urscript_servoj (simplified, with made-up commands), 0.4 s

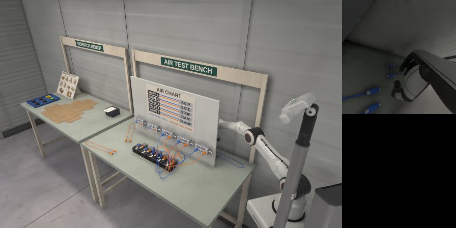R joints -10 65 47 31 54 -124, 877 254 887, 40 -3 -91, 7 100 0, 22, tips 23 36 154, 24 97 156, 9 62 106, -14 57 94, -30 56 84. Torso joints 547. Base. Camera -692 837 2063, 86 -20 -46, -24 -97 -2
servoj([-0.1728, 1.1322, 0.8188, 0.5375, 0.9339, -2.1714])
rq_move(213)
set_thumb([0.023, 0.036, 0.154])
set_index([0.024, 0.097, 0.156])
set_middle([0.009, 0.062, 0.106])
set_ring([-0.014, 0.057, 0.094])
set_little([-0.030, 0.056, 0.084])
set_torso([0.547])
set_base([0.000, 0.000, 0.0000])

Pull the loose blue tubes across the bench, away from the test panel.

servoj([-0.1719, 1.1490, 0.8260, 0.5713, 0.9165, -2.2073])
set_middle([0.009, 0.062, 0.105])
set_ring([-0.014, 0.057, 0.093])
set_base([0.000, 0.000, 0.0002])
